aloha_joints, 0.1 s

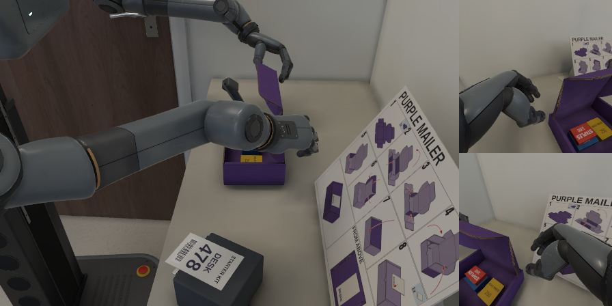R joints 20 53 -48 106 39 -25 62, 576 -106 945, 3 62 -79, 99 8 11, 30, tips 17 24 124, 26 70 125, 6 70 124, -15 70 121. L joints 10 47 -21 98 76 -39 12, 591 218 935, 1 -62 -79, -98 13 -12, 30, tips 17 -24 124, 26 -70 124, 6 -70 124, -15 -70 121. Torso joints 769. Base. Camera 445 -754 1394, 2 81 -59, 100 -4 -2
[0.174, 0.823, -0.359, 1.709, 1.323, -0.674, 0.212, 0.31, 0.017, -0.024, 0.124, 0.026, -0.070, 0.124, 0.006, -0.070, 0.124, -0.015, -0.070, 0.121, 0.349, 0.929, -0.832, 1.858, 0.672, -0.433, 1.075, 0.31, 0.017, 0.024, 0.124, 0.026, 0.070, 0.125, 0.006, 0.070, 0.124, -0.015, 0.070, 0.121, 0.769, 0.000, 0.000, 0.000]

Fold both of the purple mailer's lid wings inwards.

[0.174, 0.824, -0.359, 1.713, 1.319, -0.675, 0.218, 0.31, 0.017, -0.024, 0.123, 0.025, -0.071, 0.124, 0.006, -0.070, 0.124, -0.015, -0.070, 0.121, 0.348, 0.929, -0.830, 1.860, 0.671, -0.434, 1.076, 0.32, 0.016, 0.023, 0.123, 0.025, 0.070, 0.124, 0.006, 0.070, 0.124, -0.015, 0.070, 0.121, 0.769, 0.000, 0.000, 0.000]
